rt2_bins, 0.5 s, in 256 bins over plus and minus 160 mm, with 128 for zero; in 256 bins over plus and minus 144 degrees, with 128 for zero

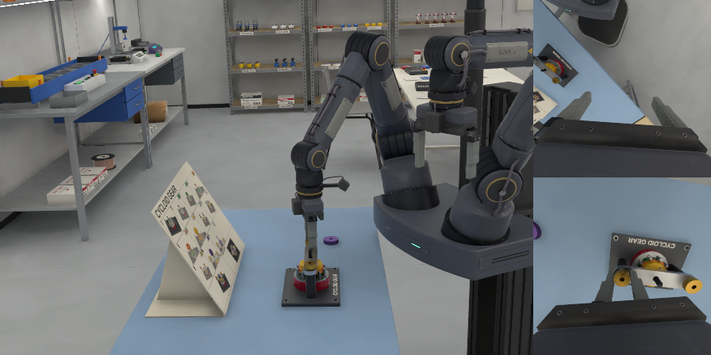R 422 -47 103, 0 0 -100, 25 97 0, 29. L 311 351 382, 0 0 -100, -31 95 0, 110. Base. Camera 1111 1427 775, -35 -89 -29, -92 38 -5

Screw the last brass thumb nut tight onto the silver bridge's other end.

0 128 128 128 128 128 74 214 128 128 128 128 128 128 0 128 128 128
